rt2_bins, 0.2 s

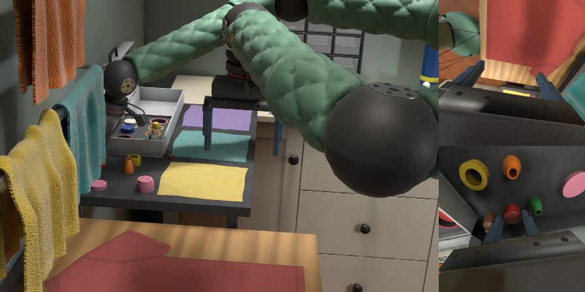R 994 -264 31, 26 0 -97, 0 100 0, 40. L 620 162 252, 0 0 -100, 100 0 0, 110. Base. Camera 562 1331 708, 8 -93 -37, -99 -10 4

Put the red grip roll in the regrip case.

0 128 128 127 128 128 128 169 128 128 128 128 128 128 0 128 128 128
